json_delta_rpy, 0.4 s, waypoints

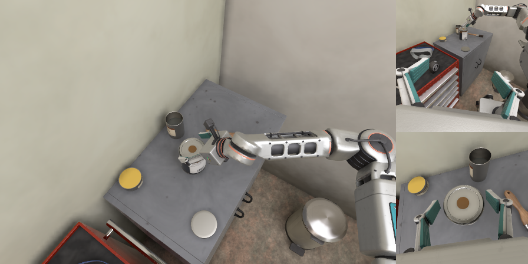R 547 -708 140, 62 -33 -71, -48 -88 0, 112. L 395 110 330, 19 -91 -36, -98 -13 -17, 144. Camera 458 -296 900, 9 -53 -84, -99 -13 -2

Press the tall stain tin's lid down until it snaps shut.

{"right": {"position": {"x": -3.7, "y": 0.7, "z": 15.3}, "rotation": {"roll": -0.3, "pitch": 0.3, "yaw": 0.1}, "grip": 0.48}, "left": {"position": {"x": -0.1, "y": 0.1, "z": 0.0}}}
